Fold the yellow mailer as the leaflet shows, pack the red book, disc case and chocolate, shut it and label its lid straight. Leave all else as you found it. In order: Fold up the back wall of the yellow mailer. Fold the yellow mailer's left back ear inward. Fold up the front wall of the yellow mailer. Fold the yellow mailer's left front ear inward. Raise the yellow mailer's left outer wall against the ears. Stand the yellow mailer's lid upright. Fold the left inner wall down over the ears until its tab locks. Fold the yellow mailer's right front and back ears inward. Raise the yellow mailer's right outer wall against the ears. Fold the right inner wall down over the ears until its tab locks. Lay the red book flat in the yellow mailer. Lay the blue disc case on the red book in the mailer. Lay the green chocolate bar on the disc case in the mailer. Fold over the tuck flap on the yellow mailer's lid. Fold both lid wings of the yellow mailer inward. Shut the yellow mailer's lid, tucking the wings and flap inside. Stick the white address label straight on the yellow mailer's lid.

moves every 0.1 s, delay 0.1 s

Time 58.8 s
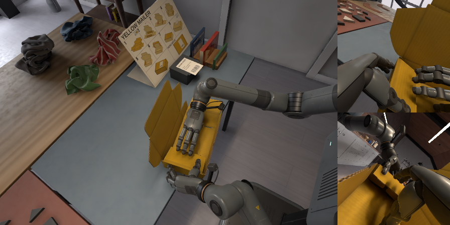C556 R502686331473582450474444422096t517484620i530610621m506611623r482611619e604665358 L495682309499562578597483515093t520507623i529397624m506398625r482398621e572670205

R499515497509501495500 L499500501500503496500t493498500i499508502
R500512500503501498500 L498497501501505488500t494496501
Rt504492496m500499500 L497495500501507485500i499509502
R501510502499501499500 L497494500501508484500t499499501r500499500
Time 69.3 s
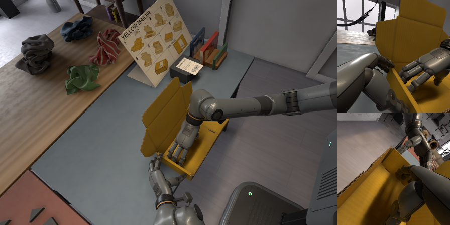C556 R500691330492600500443496418096t517472614i531620615m506624615r481621612e600663360 L483680309539564567578516439095t518507623i529395624m506396624r482397621e534651187

R505465500m500501499 Lt501499500i499508502
R501480500m500499500 Li499509503
Rm500495502 Lt500499500
Rm500495503 Lt499499500i499510503
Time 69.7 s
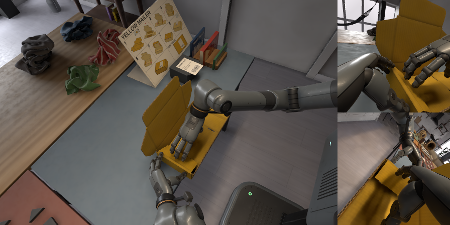C556 R503680331492600501442497418096t517472614i531620615m506627613r481621612e600662363 L484680309539563567578516439091t520505623i529394623m506400625r482397621e534652187

Rm500495502 Li499511503m500499500
R499495498499500501500t500504502i499494504m500494504r500496503e499501496 Lt498501500
R497483493498500502500t500510505m500494504r501490507e495501495 Lt498504500i499511503m500498499
R494479488498500502500t500511505i499494504m500495504r500496503 Lt498504500i499511503m500498499
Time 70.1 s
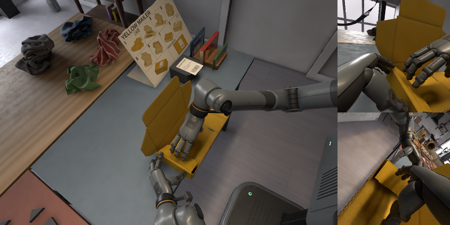C556 R503679330492600501442496418096t517472615i531619616m506621616r481620613e600662362 L483680310539563567578516440090t519504623i529396624m506400625r482397621e534652187

R491489485i499495503m500494503r501495503 Lt499503500i499512503
R490501488499500500500i500496502m500494503r500497502 Lm500499500
R493509494t500498499i500495502m500496501 Li499513503
R498513498t500493497i500499501m500499501r500499501
